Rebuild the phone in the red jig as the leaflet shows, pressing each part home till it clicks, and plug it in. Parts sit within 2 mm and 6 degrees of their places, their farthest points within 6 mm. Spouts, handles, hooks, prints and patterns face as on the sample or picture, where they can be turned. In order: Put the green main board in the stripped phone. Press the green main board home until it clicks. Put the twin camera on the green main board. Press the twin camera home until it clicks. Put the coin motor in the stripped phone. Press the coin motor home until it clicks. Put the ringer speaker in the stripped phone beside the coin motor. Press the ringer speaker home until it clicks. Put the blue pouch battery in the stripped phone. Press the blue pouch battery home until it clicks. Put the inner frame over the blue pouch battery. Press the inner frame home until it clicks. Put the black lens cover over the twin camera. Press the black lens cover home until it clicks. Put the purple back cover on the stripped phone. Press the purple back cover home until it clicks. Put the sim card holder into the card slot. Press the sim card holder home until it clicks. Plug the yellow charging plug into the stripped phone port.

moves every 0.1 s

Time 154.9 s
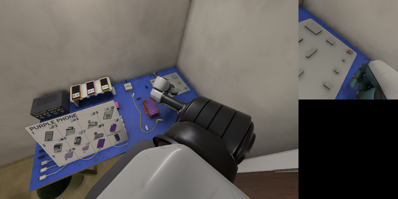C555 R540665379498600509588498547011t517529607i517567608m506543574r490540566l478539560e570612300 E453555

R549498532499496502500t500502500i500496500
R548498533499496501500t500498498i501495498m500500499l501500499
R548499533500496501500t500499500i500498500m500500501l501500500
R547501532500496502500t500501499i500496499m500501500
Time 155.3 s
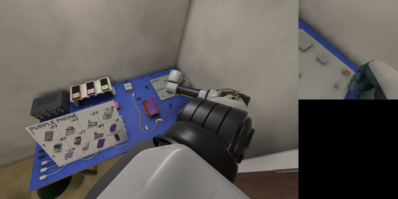C555 R557665391495600507586500551008t517530606i518562607m506543573r490540566l479539559e583593310 E453555

R545505530500496502500t501510496i502491496m500501498r500501498l500500498
R535513523499497501500t500503499i500497499m500501500r500501500l499500500
R522520514499498500500t500499501i499503501m500500501r500500501l500500501
R510521506l500500501
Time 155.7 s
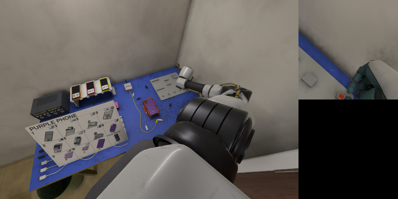C555 R574669402492600506583503555001t518535604i519557605m506544573r490541565l478539559e581592313 E453555

R502516501i499504502
R498508499
R498502498500500500500
R499499499
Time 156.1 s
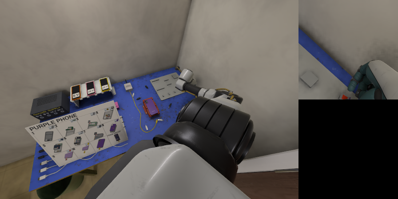C555 R576675403492600505583503555007t518531606i518562608m506544574r490540566l478539559e578597312 E453555

hold
hold
R500503498
R502507497
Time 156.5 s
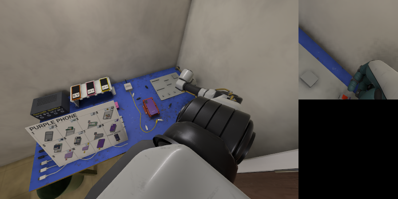C555 R576676403492600505583504555007t518531606i518563608m506544574r490540566l478539559e577598312 E453555

R501509498
R500506499
R499504499
R499502499
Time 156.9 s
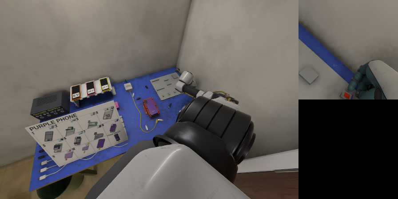C555 R576680403492600505583504555007t518531606i518563608m506544574r490540566l478539559e575601311 E453555

hold
hold
R500498499
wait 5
R499497499
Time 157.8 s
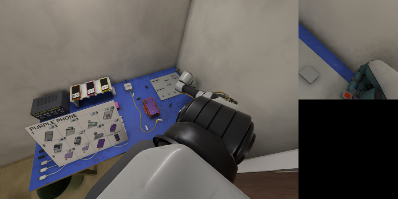C555 R576680403492600505583504555007t518531606i518563608m506544574r490540566l478539559e574601311 E453555

hold
hold
hold
Rt500505500i501495500
hold
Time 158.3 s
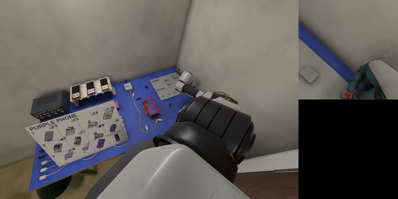C555 R576680403492600505583504555004t518533606i518560608m506544574r490540566l478539559e575601311 E453555

Ri501495500
Ri500495500
Rt500498499i500499499
Rt500500498i500497497m500500499r500500498l501500499
Rt501504497i501495496m500500497r500500497l501500497
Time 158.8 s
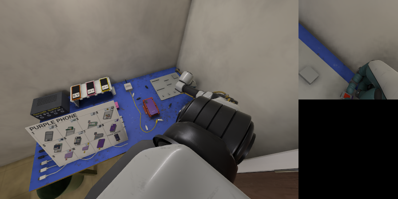C555 R576680403492600505583504555002t517534606i518557608m506544574r490540566l478539559e575601311 E453555

Ri501496498
Ri501495499m500500497r500500497
Rt500505497m500500497r500500497l501500498
Rt500505498i501494498m500500497l501500498
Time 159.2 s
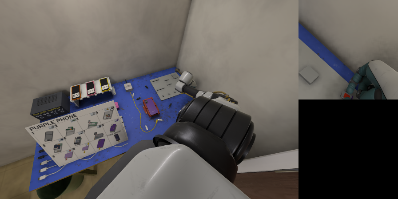C555 R576680403492600505583504555001t518534606i519557608m506544570r490540562l479539556e575601311 E453555

Rt500506498i501494497m500500497r500500497l500500498
Rm500500497r500500497l500500498
R499497500
R499492499m500500497r500501498l500501498
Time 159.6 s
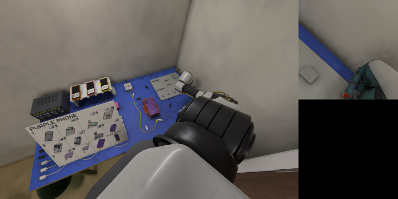C555 R576680403492600505583504555001t518534606i519557609m506544567r490540559l479539554e575601311 E453555

R499485499
R497475497
R492468494500499500500m500501498r500501499l500501499
R479468485500497499500
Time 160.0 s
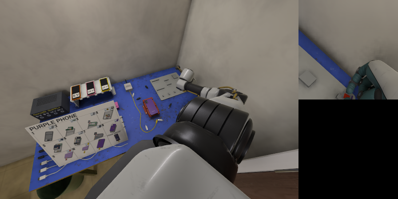C555 R575672402492600506583503556001t517534606i519557609m506544564r490541558l479540552e582592312 E453555

R466475475500495499500
R457486467499495499500r499501499l500501499
R454494465499494498500
R452499464499494498500
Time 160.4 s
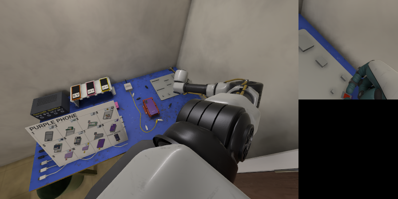C555 R560665390494600505579502561002t517534606i519557609m506545563r490542557l478542551e588584312 E453555

R452499464499494499500r500502499
R451499465499494499500
R452499465499493498500
R452500465499493498500
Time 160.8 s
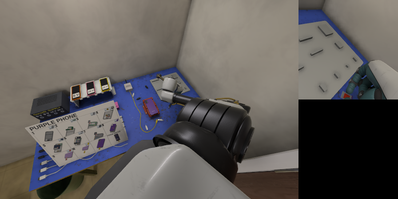C555 R544665378496600504574501567002t517534606i519557609m506545563r490543556l478542551e581603300 E453555

R452500465499494498500
R451500465500494499500
R452500465500494499500
R453501465500494498500
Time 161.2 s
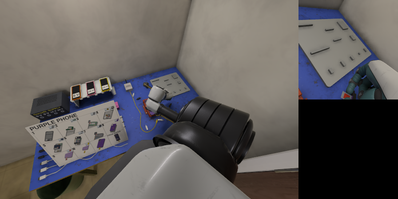C555 R523665362498600503567499574002t517534606i519557609m506545563r490543556l478542551e563623283 E453555

R456503467499495498500
R464509473500495499500
R474515481500496499500
R485517489
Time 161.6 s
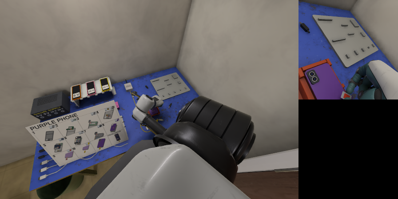C555 R510668352500600503562498578002t517534606i519557609m506545563r490543556l478542551e544630268 E453555

R493514496
R499508499
hold
hold
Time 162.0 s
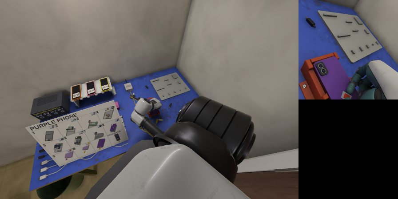C555 R507673350500600503562498579002t517534606i519557609m506545563r490543556l478542551e542631266 E453555

hold
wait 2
R499499500
R499500500
hold
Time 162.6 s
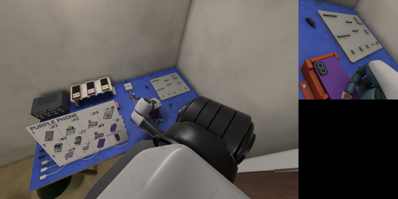C555 R507673350500600503562498579002t517534606i519557609m506545563r490543556l478542551e542631266 E453555

hold
Rt501504498i500495497
Rt500501499i500498499
Rt500499500i500501500
